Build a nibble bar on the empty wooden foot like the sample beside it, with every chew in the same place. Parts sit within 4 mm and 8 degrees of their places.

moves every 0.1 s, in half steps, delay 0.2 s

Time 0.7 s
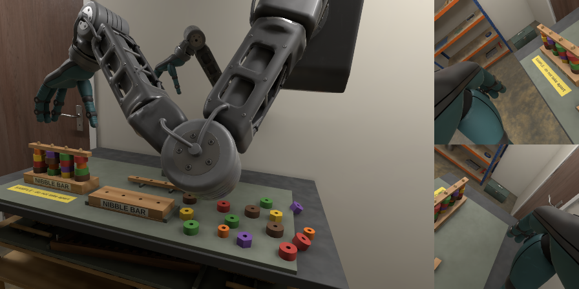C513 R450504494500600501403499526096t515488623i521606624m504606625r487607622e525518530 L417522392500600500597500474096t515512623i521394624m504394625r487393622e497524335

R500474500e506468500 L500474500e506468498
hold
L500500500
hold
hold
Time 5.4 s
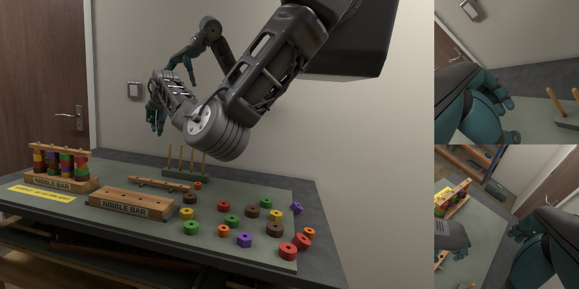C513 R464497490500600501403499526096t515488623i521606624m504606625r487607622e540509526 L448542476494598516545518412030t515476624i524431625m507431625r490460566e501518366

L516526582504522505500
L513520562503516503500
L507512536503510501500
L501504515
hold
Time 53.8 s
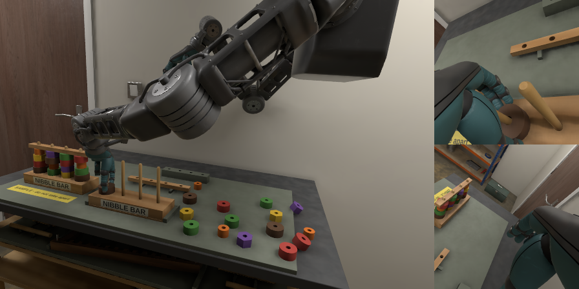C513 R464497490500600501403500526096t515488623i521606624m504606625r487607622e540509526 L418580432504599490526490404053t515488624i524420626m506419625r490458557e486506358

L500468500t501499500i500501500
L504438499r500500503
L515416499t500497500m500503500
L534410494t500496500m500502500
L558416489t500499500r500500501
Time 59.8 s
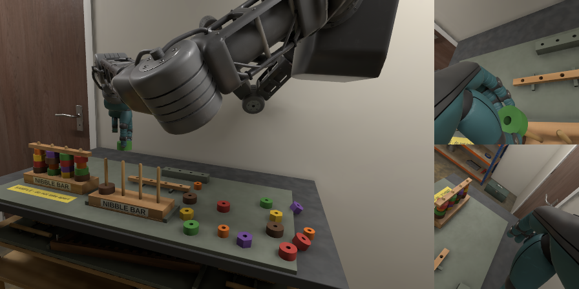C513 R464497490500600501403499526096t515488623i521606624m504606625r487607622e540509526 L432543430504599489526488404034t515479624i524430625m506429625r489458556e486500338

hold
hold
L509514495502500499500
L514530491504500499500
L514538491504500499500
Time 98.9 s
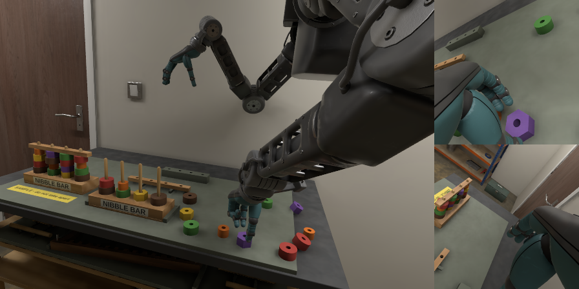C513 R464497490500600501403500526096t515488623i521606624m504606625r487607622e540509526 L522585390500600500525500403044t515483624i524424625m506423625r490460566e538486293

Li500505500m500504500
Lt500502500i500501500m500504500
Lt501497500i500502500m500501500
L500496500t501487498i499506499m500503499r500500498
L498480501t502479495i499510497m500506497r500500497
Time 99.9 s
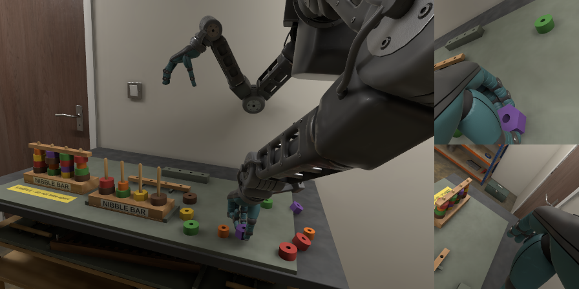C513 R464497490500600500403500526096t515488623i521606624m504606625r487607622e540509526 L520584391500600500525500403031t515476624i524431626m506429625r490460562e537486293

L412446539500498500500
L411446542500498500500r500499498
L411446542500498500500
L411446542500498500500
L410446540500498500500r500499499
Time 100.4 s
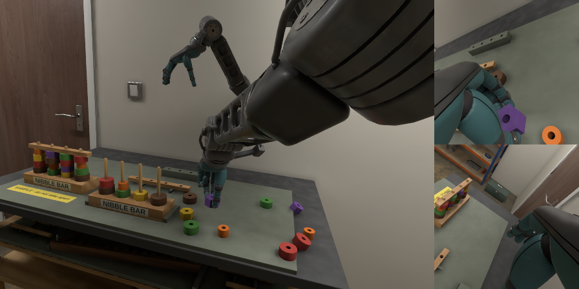C513 R464497490500600501403499526096t515488623i521606624m504606625r487607622e540509526 L499568401500600500527500404031t515476624i524431626m506430625r490460558e525487296

L411446542500498500500
L409450543500496500500
L409452543t501479494r499499499
L407456543
L406460544501498502500
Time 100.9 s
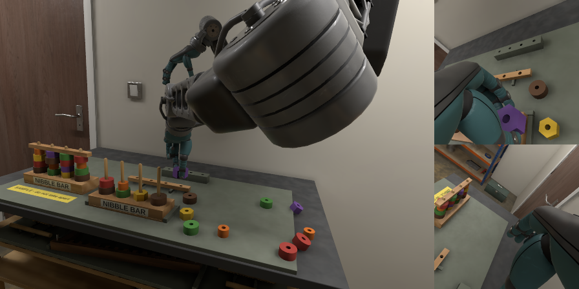C513 R464497490500600501403499526096t515488623i521606624m504606625r487607622e540509526 L475554412501600500529499404031t515476624i524431626m506430625r490458557e513494305

L406470544
L411478542500498500500
L427486534
L449494523
L475500512
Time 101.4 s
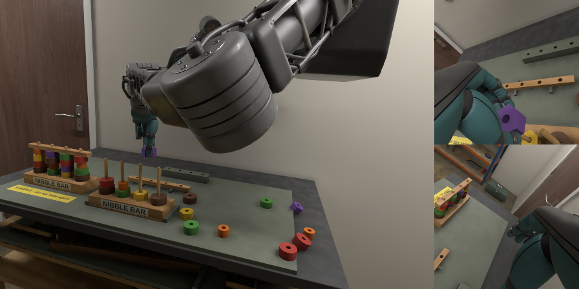C513 R464497490500600501403499526096t515488623i521606624m504606625r487607622e540509526 L451545423501600500530500405031t514476624i524431626m506430625r489457556e499500321

hold
hold
hold
hold
L506516493500498500500
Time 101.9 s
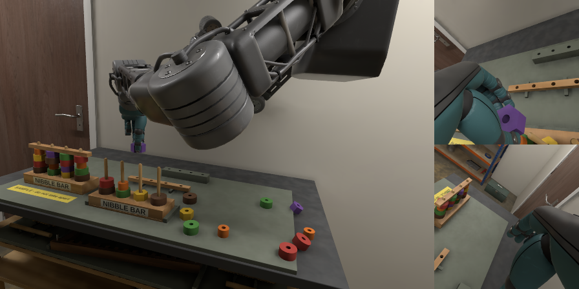C513 R464497490500600501403500526096t515488623i521606624m504606625r487607622e540509526 L444544426501600500531500405031t514476624i524431626m506430625r489457556e495501326

L511532489502498499500
L511540489
L507538495
L501534497
L502534499
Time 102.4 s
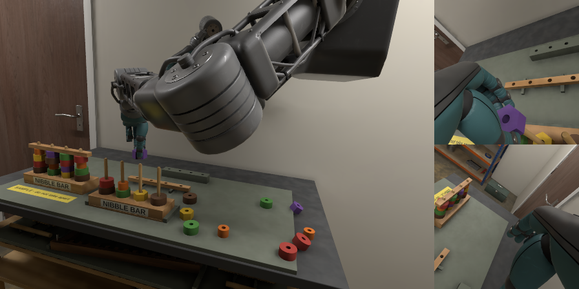C513 R464497490500600500403500526096t515488623i521606624m504606625r487607622e540509526 L446550425501600501532500405031t514476624i524431626m506430625r489457556e498502324

L500544500
L502560499
L503576497
L503582497t502484496i499509498m500507498
L501568497t501495499i500503499m500503499
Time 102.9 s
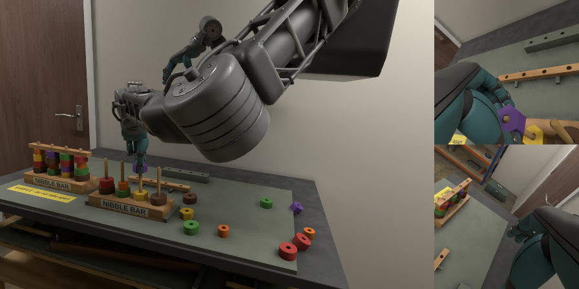C513 R464497490500600501403500526096t515488623i521606624m504606625r487607622e540509526 L446561424501600501532500405031t514476624i524431626m506430625r489457556e500505326

L501546497t500501500i500499500m500499500
L502522499t500503500i500497500m500497500
Lt500505500i500495500m500495500
L499500498t500507500i500492500m500493500r500502504
Lt501505500i500494500m500496500r501503506
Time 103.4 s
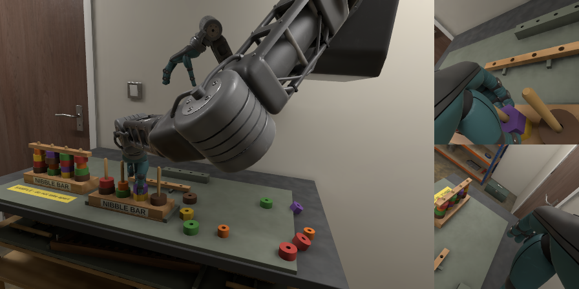C513 R464497490500600501403500526096t515488623i521606624m504606625r487607622e540509526 L447576424501600501532500405035t514479624i524429626m506428625r489457556e503509329

Lt501502500i500498500r501502507
Lr500500506
L500488500
L500468500r500500502
L498440501
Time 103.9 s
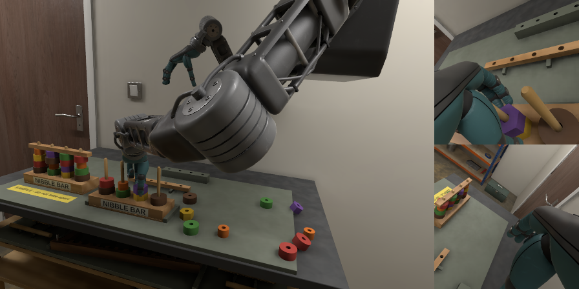C513 R464497490500600501403500526096t515488623i521606624m504606625r487607622e540509526 L447576423501600501532500405047t515484624i524422626m506422625r490460564e503509329

L499412503
L510398503t500502500i500497499m500498500
L527398505
L557430509t500502500i500498500m500498500
L585480517500502500500
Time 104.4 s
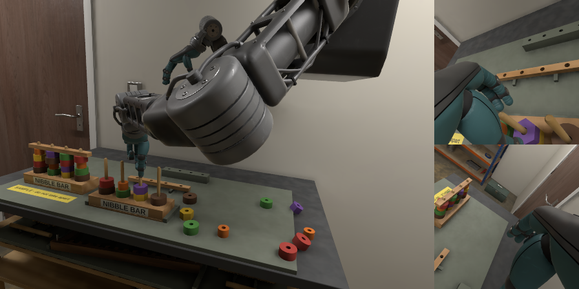C513 R464497490500600500403500526096t515488623i521606624m504606625r487607622e540509526 L447559424501600501532501405048t515485624i524422625m506422625r490460566e500505325

L606522520
L609536523500502500500
L609538523
L609538523500502500500
L609538523
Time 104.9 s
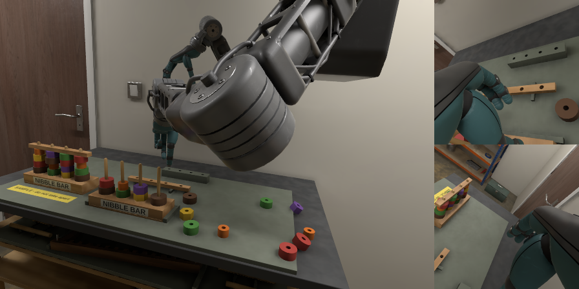C513 R464497490500600500403500526096t515488623i521606624m504606625r487607622e540509526 L469554428500600500531500405051t515486624i524420625m506420625r490460566e507506320

L608540521500504500500
L608538521
L607538522
L607538524500502500500
L607540522
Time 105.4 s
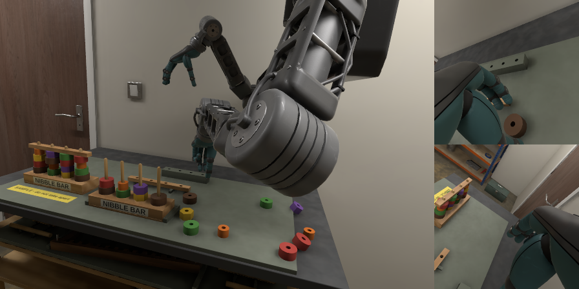C513 R464497490500600501403500526096t515488623i521606624m504606625r487607622e540509526 L497564434500600500529500404051t515486624i524420625m506420625r490460566e520514322

L608540521
L608538521500502500500
L607536522e561518520
L604536521500502500500
L591532519500502500500
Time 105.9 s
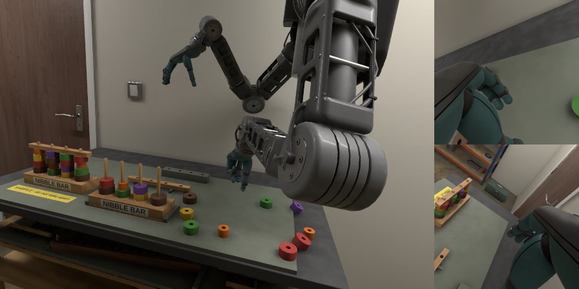C513 R464497490500600501403500526096t515488623i521606624m504606625r487607622e540509526 L525574440500600500527500404051t515486624i524420625m506420625r490460566e537521326

L570524514
L541516508
L518508504
hold
hold
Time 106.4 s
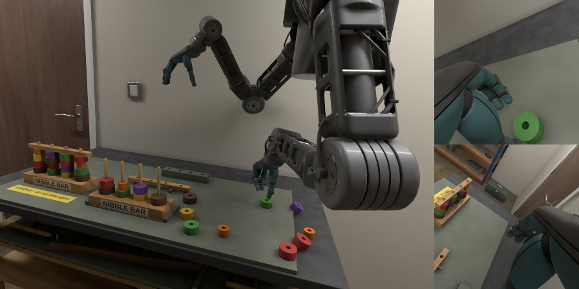C513 R464497490500600501403500526096t515488623i521606624m504606625r487607622e540509526 L546582444500600500526500404051t515486624i524420625m506420625r490460566e550523331

hold
hold
L506516498
L509532496t500495500i500505500m500505500
L509542496
L504538499t500495500i500505500m500505500
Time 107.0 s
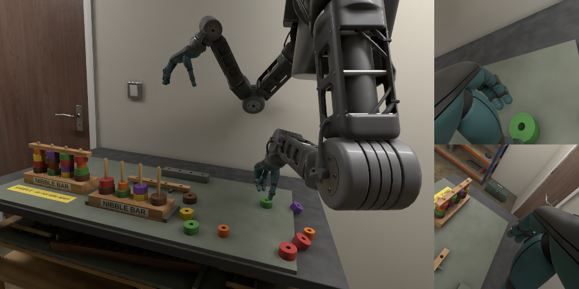C513 R464497490500600501403500526096t515488623i521606624m504606625r487607622e540509526 L547583444500600500526500404051t515486624i524420625m506420625r490460566e551523331

L502524499t500496500i500505500m500505500
Lt500496500i500505500m500505500
L500502500i500505500m500505500
Lt500499500i500501500m500501500
Lt501491499i499504499m500503499r500500499
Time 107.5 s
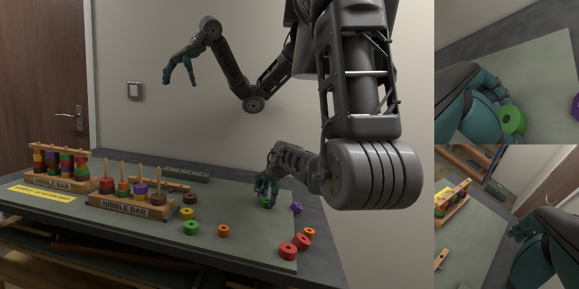C513 R464497490500600501403500526096t515488623i521606624m504606625r487607622e540509526 L548591444500600500526500403038t515480624i524427626m506428625r490460566e552523332

L500498500t501483496i499507498m500506497r500500497
L500494500t502478495i499510498m500509497
L500478500i499510498r500500497
L493462498t502479495i499512497m499510497r500500497
L465450492
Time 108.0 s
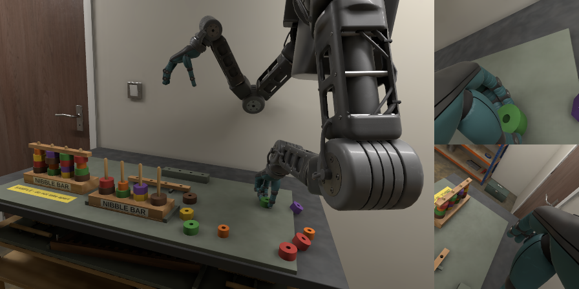C513 R464497490500600501403500526096t515488623i521606624m504606625r487607622e540509526 L548590444500600500526500404034t515478624i524428625m507429625r490460563e552523332

L432446483r500500497
L408446477
L401452475r500499497e424484475
L396454475
L395456476
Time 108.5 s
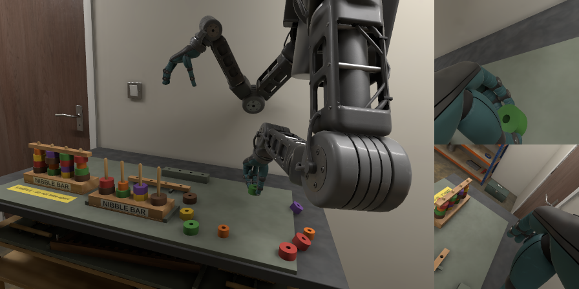C513 R464497490500600501403500526096t515488623i521606624m504606625r487607622e540509526 L533577440500600500526500404034t515478624i525429625m506429625r490460559e544522327

L396456475i498511498r500499499
L396456475
L395454476
L396456475r500499499
L396456475
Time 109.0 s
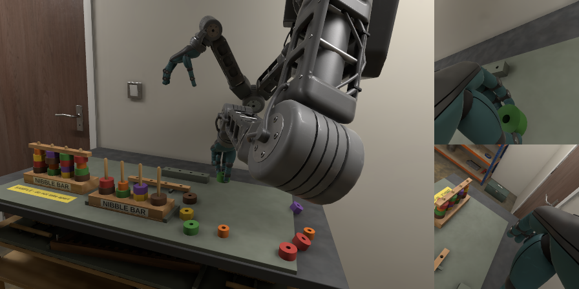C513 R464497490500600501403499526096t515488623i521606624m504606625r487607622e540509526 L506565433500600500526500403034t515478624i524429625m505429625r490458556e525515321

L396456475
L395456476
L396456475
L399458476
L404460477
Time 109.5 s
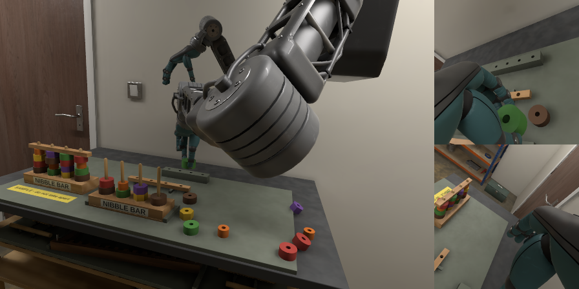C513 R464497490500600501403499526096t515488623i521606624m504606625r487607622e540509526 L479553427500600500526500403034t515478624i524429625m505429625r490457556e510506317

L423466482
L446476486
L472488493
hold
hold
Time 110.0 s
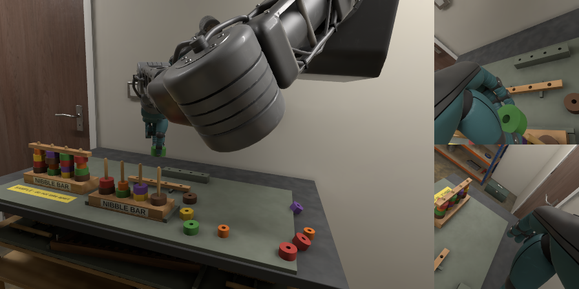C513 R464497490500600501403500526096t515488623i521606624m504606625r487607622e540509526 L459544422500600500526500404034t515478624i524429625m505429625r490457556e501499317

hold
Lt501479494i498512497m501510497
hold
L502502499
hold
hold
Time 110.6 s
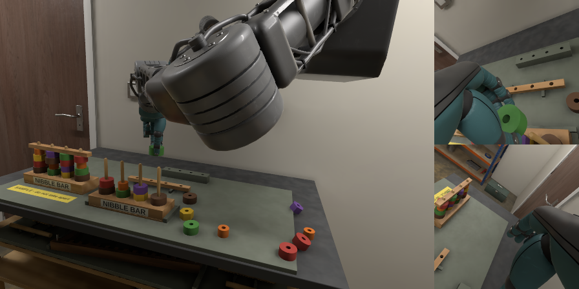C513 R464497490500600501403500526096t515488623i521606624m504606625r487607622e540509526 L459544422500600500526500404034t515478624i524429625m506429625r490457556e501499317

hold
L507516495501502497500
L511530489
L511540489501500497500
L506538493
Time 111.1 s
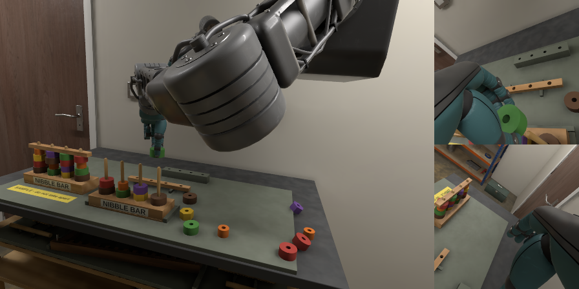C513 R464497490500600501403500526096t515488623i521606624m504606625r487607622e540509526 L460546421501600501525500403034t515478624i524429625m506429625r490457556e502499316

L504536499
L502534499
L500544500
L500558500
L502576499
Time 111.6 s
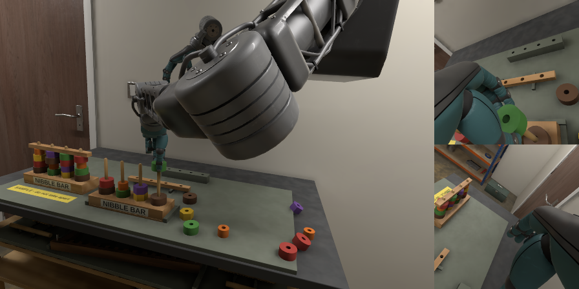C513 R464497490500600501403500526096t515488623i521606624m504606625r487607622e540509526 L461556420502600501526501403034t515478624i524429625m506429625r490457556e505501316

L502584499t501484497i498509498m500507498
L502570499t500495499i499503499m500502499
L500544500t500501500i500499500m500499500
L500522500t500503500i500497500m500497500
Lt500504500i500495500m500495500
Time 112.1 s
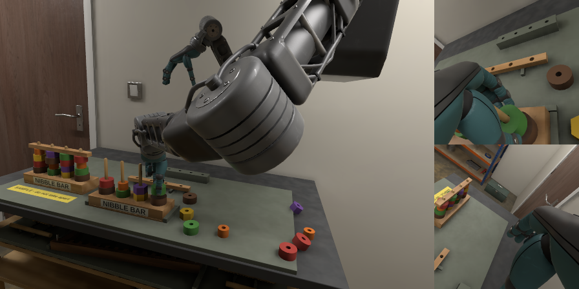C513 R464497490500600501403500526096t515488623i521606624m504606625r487607622e540509526 L461574420502600501526501403035t515479624i524429625m506429625r490457556e507506319

Lt500508500i500491500m500492500r500502504
Lt500505500i500494500r500503506
Lr500502507
Lr500500506
Lr500500504
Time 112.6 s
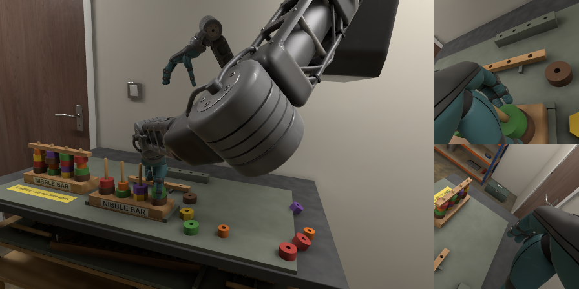C513 R464497490500600501403500526096t515488623i521606624m504606625r487607622e540509526 L461576420502600501526501403052t514487624i524420625m506420625r490460560e508507320

L499498498
Lr500500501
hold
hold
L500480500
L503456501
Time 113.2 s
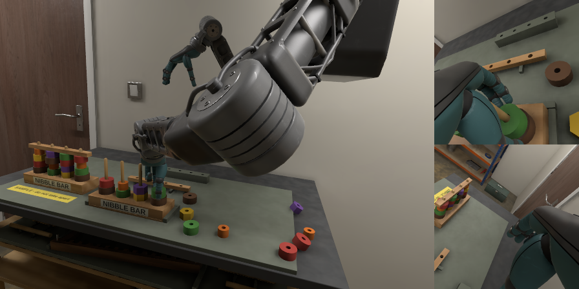C513 R464497490500600501403500526096t515488623i521606624m504606625r487607622e540509526 L461576420502600501526501403052t515487624i524420625m506420625r490460566e508506320

L513434500500506500500t501494500i499503500m500503500
L529430498500512500500t500497500
L545450494500524500500t501492500i499504500m500504500r500500499
L555480492500534500500t500501500i500501500m500501500r500500501
L555512494498538501500i500499500r500500501
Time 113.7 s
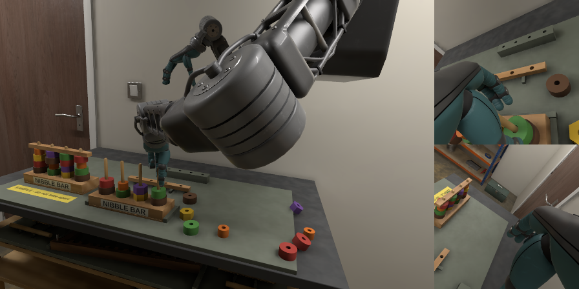C513 R464497490500600501403500526096t515488623i521606624m504606625r487607622e540509526 L464564419501600501522501402046t515483624i523422625m506422625r490460566e507502316

L549534494498540501500m500499500
L537548497500540500500t500501500
L528554496500540500500
L523560498500538500500
L517560500500536500500
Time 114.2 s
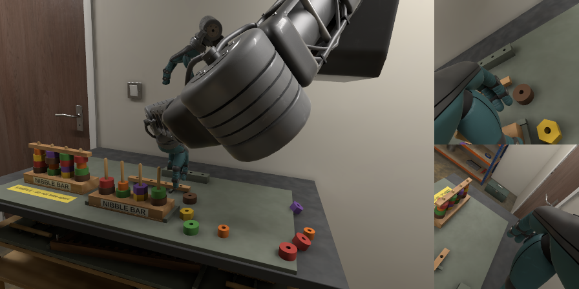C513 R464497490500600501403500526096t515488623i521606624m504606625r487607622e540509526 L477567418501600500488500401047t515484624i523422625m506423625r490460566e506501315

L513550500501528502500
L508536499501520502500
L504522499500512500500
L500508500
hold
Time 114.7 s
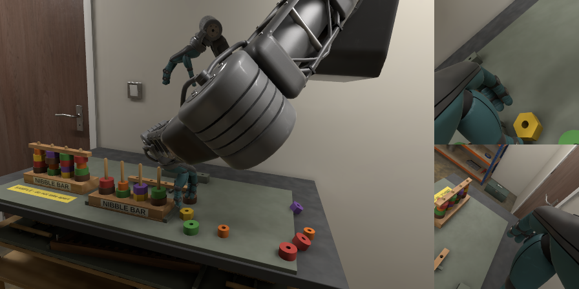C513 R464497490500600501403500526096t515488623i521606624m504606625r487607622e540509526 L481581418500600500461500408047t515484624i523422625m506422625r490460566e505505320

hold
L502500499500506500500
L502500499500514500500
L502500499500522500500
L502500499500530500500
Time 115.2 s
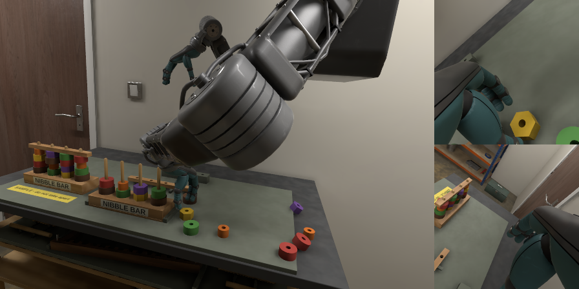C513 R464497490500600501403500526096t515488623i521606624m504606625r487607622e540509526 L481582417500600500458500409047t515484624i523422625m506422625r490460566e505505321

L504502499500534500500
L504502499500536500500
L504502499500534500500
L502504499500530500500
L504516499500520500500
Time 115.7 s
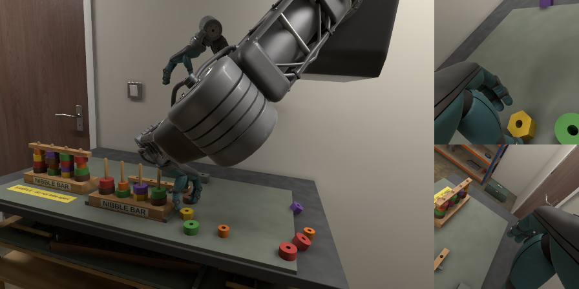C513 R464497490500600501403500526096t515488623i521606624m504606625r487607622e540509526 L482582417500600500436500424047t515484624i523422625m506422625r490460566e501506325

L504530499500510500500t500495500i500505500m500505500
L502538499
L500536500t500495500i500505500m500505500
L500522500t500496500i500505500m500504500
Lt500496500i500505500m500504500
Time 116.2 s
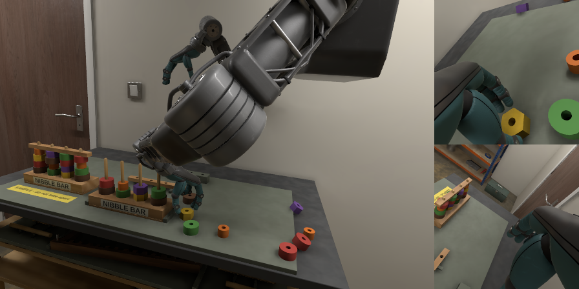C513 R464497490500600501403500526096t515488623i521606624m504606625r487607622e540509526 L483587417500600500424500435039t515481624i523426625m506426625r490460566e499508330

Lt500501500i500505500m500505500
Lt500497499i500502499m500501499r500500499
L502498499t501487497i500505498m500504498r500500497
L500482500t502478495i499507498m500506498
L500460500t502478495i499509498m499508498r500500497
